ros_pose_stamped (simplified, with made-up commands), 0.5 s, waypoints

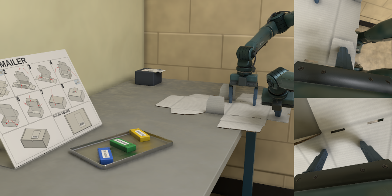R 433 -135 15, 0 0 -100, -99 11 0, 90. L 293 33 22, -8 -65 -76, -99 12 0, 0. Base. Camera 374 1491 416, 28 -93 -24, -96 -29 0
right_pose: {position: {x: 0.4326, y: -0.1352, z: 0.0148}, orientation: {x: -0.665, y: 0.747, z: 0.000, w: 0.000}}
right_gripper: {position: 0.0897}
left_pose: {position: {x: 0.2930, y: 0.0331, z: 0.0219}, orientation: {x: 0.624, y: -0.701, z: 0.229, w: 0.260}}
left_gripper: {position: 0.0000}
base: {forward: 0.0000, left: 0.0000, turn_left: 0.000}

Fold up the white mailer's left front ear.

right_pose: {position: {x: 0.4317, y: -0.1357, z: 0.0029}, orientation: {x: -0.665, y: 0.747, z: 0.000, w: 0.001}}
right_gripper: {position: 0.0902}
left_pose: {position: {x: 0.2965, y: 0.0582, z: 0.0731}, orientation: {x: 0.624, y: -0.700, z: 0.230, w: 0.260}}
left_gripper: {position: 0.0400}
